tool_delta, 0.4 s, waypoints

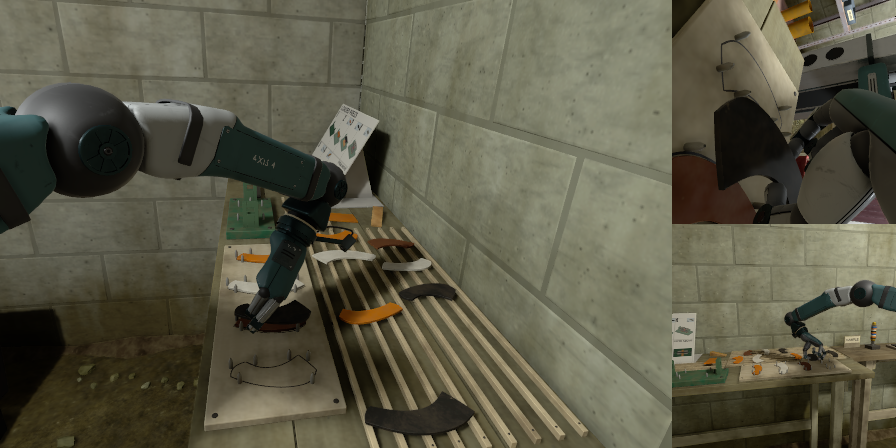R -105 381 522, -45 89 5, -13 -1 -99, 15, tips 17 26 107, 17 67 108, 7 46 62. Base. Camera 425, 2 38 92, 100 -5 0

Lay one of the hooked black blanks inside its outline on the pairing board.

R499501500500500500485t500505498i501492497m500500500 B435500500
